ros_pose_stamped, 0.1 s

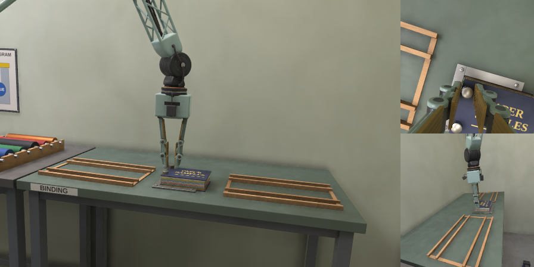R 608 -429 67, 0 0 -100, 29 -96 0, 25. Base. Camera -426 -898 369, 93 33 -17, 34 -94 5
pose: {position: {x: 0.6080, y: -0.4287, z: 0.0668}, orientation: {x: -0.989, y: -0.149, z: -0.001, w: 0.001}}
gripper: {position: 0.0245}
base: {forward: 0.0000, left: 0.0000, turn_left: 0.000}

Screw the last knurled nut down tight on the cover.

pose: {position: {x: 0.6080, y: -0.4287, z: 0.0668}, orientation: {x: -0.945, y: -0.326, z: -0.001, w: 0.001}}
base: {forward: 0.0001, left: -0.0002, turn_left: 0.000}
